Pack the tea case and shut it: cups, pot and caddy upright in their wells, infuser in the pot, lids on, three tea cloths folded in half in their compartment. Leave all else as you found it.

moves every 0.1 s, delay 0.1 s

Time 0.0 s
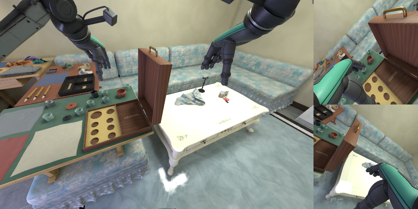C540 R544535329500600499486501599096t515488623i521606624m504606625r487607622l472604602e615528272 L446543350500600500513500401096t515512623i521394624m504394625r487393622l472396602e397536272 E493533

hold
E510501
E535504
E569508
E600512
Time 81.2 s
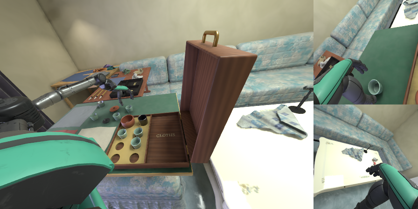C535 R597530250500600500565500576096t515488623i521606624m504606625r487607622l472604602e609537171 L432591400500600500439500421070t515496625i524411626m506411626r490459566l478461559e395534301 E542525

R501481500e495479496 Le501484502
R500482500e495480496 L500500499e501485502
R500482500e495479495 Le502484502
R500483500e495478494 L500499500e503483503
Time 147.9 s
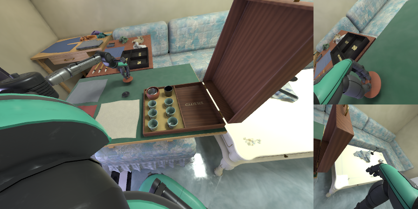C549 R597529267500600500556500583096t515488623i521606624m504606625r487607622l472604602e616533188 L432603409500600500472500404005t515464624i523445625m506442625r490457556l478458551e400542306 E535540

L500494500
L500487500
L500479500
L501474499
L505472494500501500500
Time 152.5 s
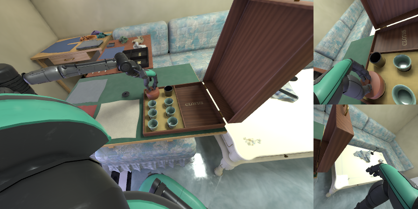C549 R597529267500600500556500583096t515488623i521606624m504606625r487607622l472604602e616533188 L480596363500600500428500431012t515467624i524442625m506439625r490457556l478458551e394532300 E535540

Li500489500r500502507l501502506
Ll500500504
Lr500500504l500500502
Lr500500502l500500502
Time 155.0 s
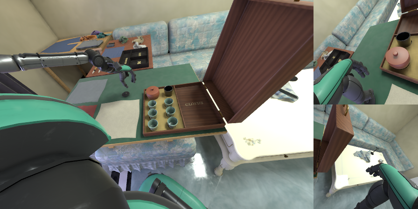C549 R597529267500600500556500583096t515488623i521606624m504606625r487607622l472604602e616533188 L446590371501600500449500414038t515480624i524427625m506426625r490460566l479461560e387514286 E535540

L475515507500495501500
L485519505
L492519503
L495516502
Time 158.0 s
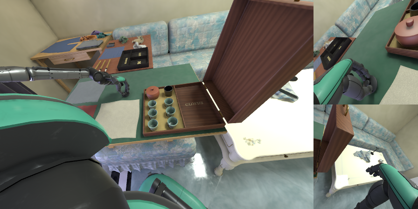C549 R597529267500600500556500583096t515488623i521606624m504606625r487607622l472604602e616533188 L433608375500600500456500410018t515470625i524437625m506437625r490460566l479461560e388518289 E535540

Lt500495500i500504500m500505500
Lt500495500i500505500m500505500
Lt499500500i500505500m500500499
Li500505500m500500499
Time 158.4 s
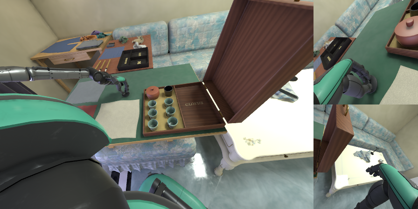C549 R597529267500600500556500583096t515488623i521606624m504606625r487607622l472604602e616533188 L433608375500600500456500410009t516466625i524443625m506441626r490460566l479461560e388518289 E535540

Lt500498499i500504500m500502499
Lt501490498i499502499m500506499r500500499l500500499
Lt501484496i499503498m500508498r500500497l500500497
Lt501484495m500507497
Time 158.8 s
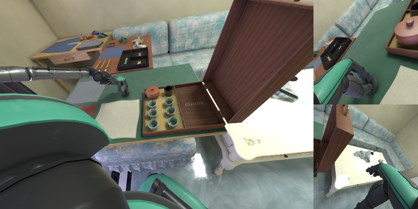C549 R597529267500600500556500583096t515488623i521606624m504606625r487607622l472604602e616533188 L433608375500600500456500410007t515466625i524447626m506442626r490460566l479461560e388518289 E535540

Li499505498m500508496r500500497
Lm499509496r500500497l501499497
Li498506498
Lt500486495m499510496r500500497
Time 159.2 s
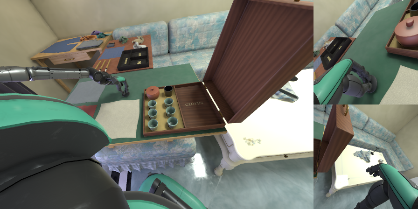C549 R597529267500600500556500583096t515488623i521606624m504606625r487607622l472604602e616533188 L433608375500600500456500410005t516464625i524446625m507442626r490460563l479461557e388518289 E535540

Lr500500497l500500498
Ll500500498
Lt500485495r499499497l500500498
Ll500499498
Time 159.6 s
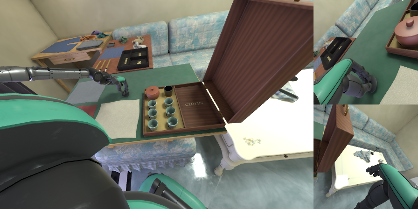C549 R597529267500600500556500583096t515488623i521606624m504606625r487607622l472604602e616533188 L433608375500600500456500410005t516464625i523447625m506442626r491460559l479460553e388518289 E535540

hold
L500497500
L500493500r500499499l500499499
L500490500
L500490500
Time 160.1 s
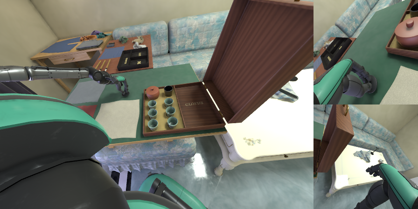C550 R597529267500600500556500583096t515488623i521606624m504606625r487607622l472604602e616533188 L433607374500600500456500410005t516464625i523447625m506442626r490459557l478459551e388517288 E535540

L500491500
L500492500
L500495500
hold
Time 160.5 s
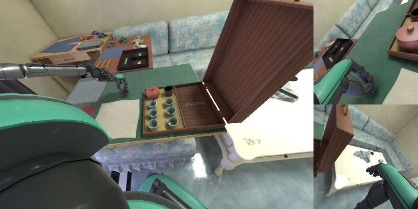C549 R597529267500600500556500583096t515488623i521606624m504606625r487607622l472604602e616533188 L433603375500600500456500410005t516464625i523447625m506442626r490458556l478458551e388516287 E535540

hold
L499493500
L499486500
L500478500
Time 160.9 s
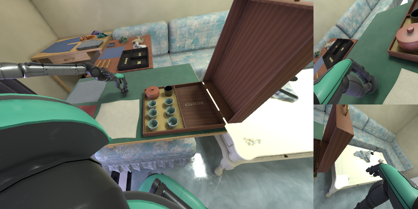C550 R597529267500600500556500583096t515488623i521606624m504606625r487607622l472604602e616533188 L433602374500600500456500410005t516464625i523447625m506442626r490458556l478458551e388515287 E535540

L502472500
L508469498
L516471498500502500500
L529480496500504500500
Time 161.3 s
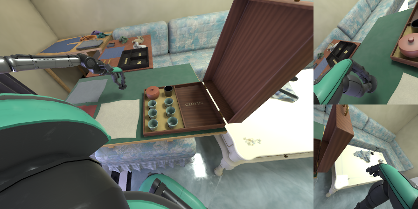C549 R597529267500600500556500583096t515488623i521606624m504606625r487607622l472604602e616533188 L434593374500600500456500410005t516464625i523447625m506442626r490458556l478458551e387512283 E535540

L540490494500506500500e502511510
L546497494500507500500e503515515
L548499494500507499500e505518519
L547500493500507499500t499486495i499505498r500499500
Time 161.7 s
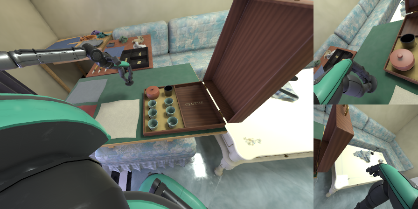C550 R596528267500600500556500583096t515488623i521606624m504606625r487607622l472604602e616533188 L450585372500600501449500414005t516464625i523447625m506442626r490458556l478458551e388515287 E535540

L547499494500507500500
L547499494500506500500
L548499494500506499500
L547500493500507499500
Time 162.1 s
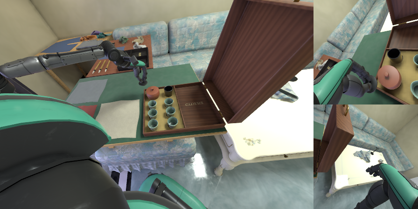C549 R597529267500600500556500583096t515488623i521606624m504606625r487607622l472604602e616533188 L468585370500600500441500419004t515464625i523447625m506442626r490457556l478458551e391526297 E535540

L547499494500507500500t500485495m500511495
L546499494501506500500
L544500494501506500500t500484495i499505498
L537502495500505500500
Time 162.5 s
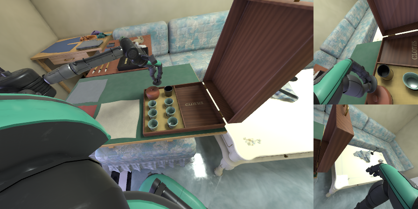C549 R597529267500600500556500583096t515488623i521606624m504606625r487607622l472604602e616533188 L491585367500600500433500426004t515464625i524447625m506442626r490457556l478458551e401542307 E535540

L529505496500504499500t500483494
L517509497500503499500
L506511498m499512494
L500508499t500482494i498506498
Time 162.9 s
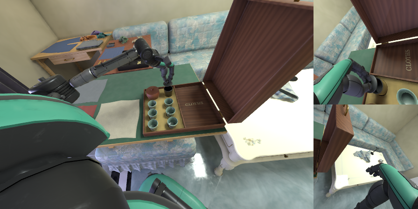C549 R597529267500600500556500583096t515488623i521606624m504606625r487607622l472604602e616533188 L503588366501600500428500431004t515464625i524447625m507442626r490457556l478458551e409551312 E535540

hold
hold
hold
L500505500
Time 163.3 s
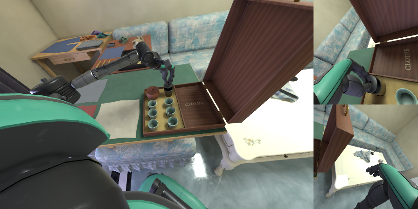C549 R597529267500600500556500583096t515488623i521606624m504606625r487607622l472604602e616533188 L503590366501600500428501431004t515464625i523447625m506442626r490457556l478458551e409551312 E535540

L500510499
L500510499
L500507499
L500505500
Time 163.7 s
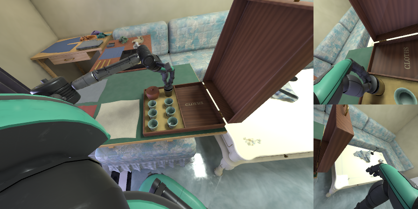C549 R597529267500600500556500583096t515488623i521606624m504606625r487607622l472604602e616533188 L504593365501600500428500431004t515464625i523447625m506442626r490457556l478458551e409552312 E535540

L500504500
L499504500
L499504500
L499504500
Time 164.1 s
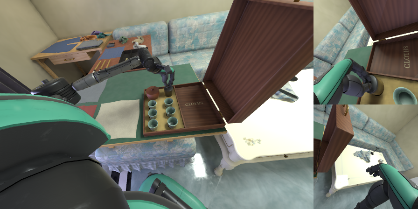C549 R597529267500600500556500583096t515488623i521606624m504606625r487607622l472604602e616533188 L504595365501600500428501431004t515464625i523447625m506442626r490457556l478458551e409552311 E535540

L500505500
hold
L499505501
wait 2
L499506501
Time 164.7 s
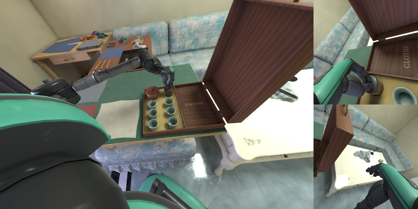C549 R597529267500600500556500583096t515488623i521606624m504606625r487607622l472604602e616533189 L504596366501600501428501431004t515464625i523447625m506442626r490457556l478458551e409552312 E535540

L499507501
L499508501
hold
L498509501
L498510501
hold
L499511501
hold
Lt501481493i499506497m499510496
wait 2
L498507501
L498504501
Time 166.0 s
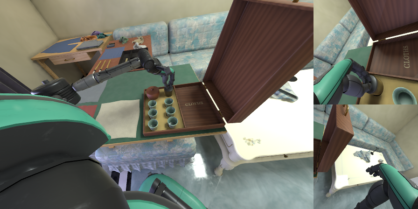C549 R597529267500600500556500583096t515488623i521606624m504606625r487607622l472604602e616533189 L504596366502600501428502431004t515464625i524448624m506443625r490457556l478458551e409553312 E535540

L499502501
L499500501t501486495i499505498m500508496
L499500501t500495499i499502500m500503499
Lt500501500i500499500m500499500
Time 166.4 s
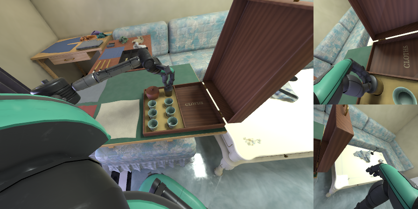C549 R597529267500600500556500583096t515488623i521606624m504606625r487607622l472604602e616533188 L503595365501600500428501431004t516464625i524448624m506442626r490457556l478458551e409552311 E535540

Lt500502500i500498500
Lt500502500i500498500m500498500
Lt500502500i500497500m500498500
Lt500505500i500492500m500494500r500501501l500501501
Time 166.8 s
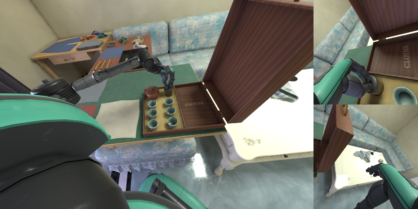C549 R597529267500600500556500583096t515488623i521606624m504606625r487607622l472604602e616533188 L503595365501600500428501431007t516466625i524446625m506441626r490457556l478458551e409552311 E535540

Lt500510499i501485500m500490499r500501504
Lt500509499i500485500l501502505
Li500491501r500501507l500501504
Lm501498500r500501505l501501506
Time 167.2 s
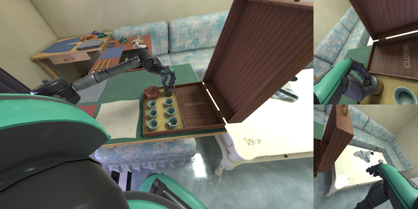C549 R597529267500600500556500583096t515488623i521606624m504606625r487607622l472604602e616533188 L503596365501600500428501431027t516474624i524433625m506431625r490458559l478459553e409552311 E535540

Lr500501505
Lr500500502l501501503
Lr500500502
L500498500l500500501
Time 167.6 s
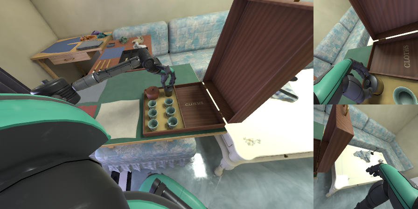C549 R597529267500600500556500583096t515488623i521606624m504606625r487607622l472604602e616533188 L503596365501600500428501431032t515477624i524430626m507430625r490460565l479461558e409552311 E535540

L500494500
L499488500
L497481499
L494478499
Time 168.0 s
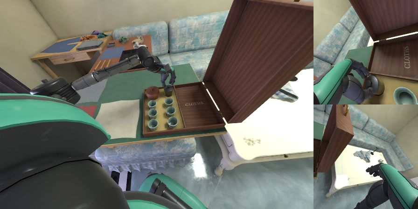C549 R597529267500600500556500583096t515488623i521606624m504606625r487607622l472604602e616533188 L503594365501600500428501431032t515477624i524430626m507430625r490459566l479461559e409552311 E535540

L481484497500500501500
L467491495
L459497493
L458499493
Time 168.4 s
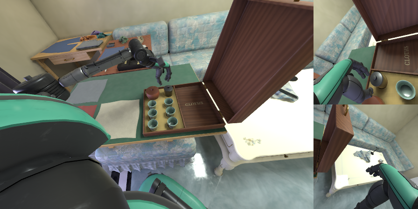C549 R597529267500600500556500583096t515488623i521606624m504606625r487607622l472604602e616533188 L495586364500600500428500431032t515477624i524430626m507430625r490459566l479461559e402544308 E535540

L459500494
L460500494e480458472
L465499495e487467476
L471499496
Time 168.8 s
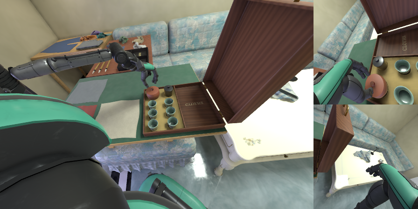C549 R597529267500600500556500583096t515488623i521606624m504606625r487607622l472604602e616533188 L478586361500600501428501431032t515477624i524430626m507430625r490459566l479461559e391525297 E535540

L479501496499500501500
L486500498
L493500499
hold
